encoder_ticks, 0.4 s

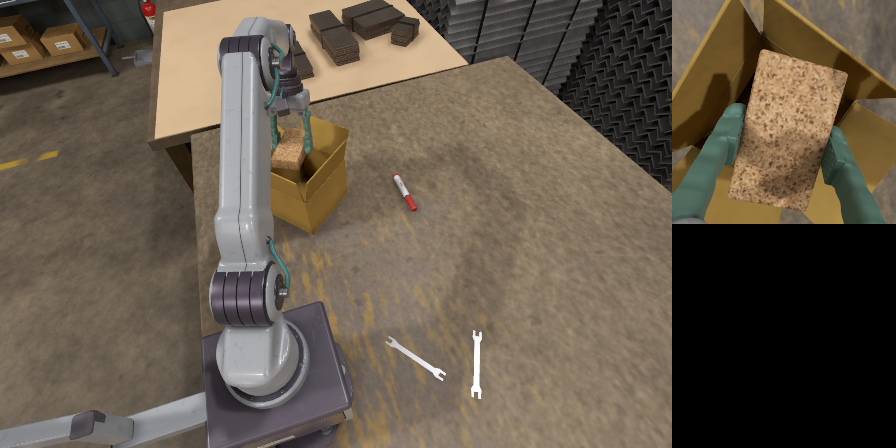R joints 18 54 61 3 81 12, 457 -134 219, -25 14 -96, 50 86 -1, 61. Camera -170 -102 741, 58 -10 -81, -28 -96 -9
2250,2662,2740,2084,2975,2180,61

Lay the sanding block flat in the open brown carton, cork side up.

2254,2777,2753,2084,2845,2171,50
